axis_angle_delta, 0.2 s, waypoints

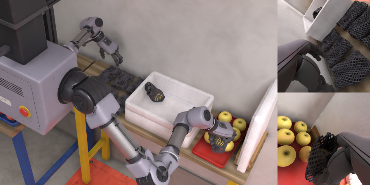R 450 -570 116, 6 -9 -99, 71 -70 11, 56, tips 15 9 124, 24 82 126, 5 78 125, -12 43 56, -28 40 51. L 650 129 102, 26 0 -97, 0 100 0, 81, tips 15 1 125, 25 -95 125, 5 -95 126, -11 -40 65, -27 -37 59. Base. Camera -650 -794 1376, 63 36 -69, 53 -85 3

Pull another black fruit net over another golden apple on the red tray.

right position: 0.9 3.5 3.7; rotation: -0.03 0.42 0.91 8.9; gripper: 4.1; thumb: 0.1 1.3 -0.1; index: -0.1 -0.8 0.0; middle: 0.0 -0.6 -0.1; ring: 0.0 -0.1 0.1; little: 0.0 0.0 0.1
left position: 0.1 0.0 0.0; gripper: 8.2; thumb: 0.0 0.0 0.0; index: 0.0 0.0 0.0; middle: 0.0 0.0 0.0; ring: 0.0 0.0 -0.1; little: 0.0 0.0 0.0
